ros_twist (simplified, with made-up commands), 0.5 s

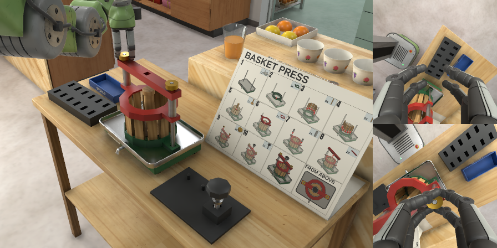R 515 160 251, -1 0 -100, 50 87 0, 0, tips 21 4 139, 18 10 146, -18 4 143, -18 -8 145. L 401 378 284, -1 0 -100, 83 55 -1, 32, tips 18 24 147, 18 -24 146, -18 -24 147, -18 24 147. Base. Camera -22 -709 728, 54 61 -58, 75 -66 1

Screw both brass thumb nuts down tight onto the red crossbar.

right_twist: {linear: {x: 0.000, y: 0.000, z: 0.000}, angular: {x: -0.01, y: -0.01, z: -0.21}}
right_gripper: {position: 0.000}
right_thumb: {thumb_x: 0.000, thumb_y: 0.000, thumb_z: 0.000}
right_index: {index_x: 0.000, index_y: 0.003, index_z: 0.003}
right_middle: {middle_x: 0.000, middle_y: 0.003, middle_z: 0.003}
right_ring: {ring_x: 0.000, ring_y: -0.004, ring_z: 0.005}
left_twist: {linear: {x: 0.000, y: 0.000, z: 0.000}, angular: {x: 0.00, y: 0.00, z: 0.00}}
left_gripper: {position: 0.032}
left_thumb: {thumb_x: 0.000, thumb_y: 0.000, thumb_z: 0.000}
left_index: {index_x: 0.000, index_y: 0.000, index_z: 0.000}
left_middle: {middle_x: 0.000, middle_y: 0.000, middle_z: 0.000}
left_ring: {ring_x: 0.000, ring_y: 0.000, ring_z: 0.000}
cmd_vel: {linear: {x: 0.000, y: 0.000}, angular: {z: 0.000}}
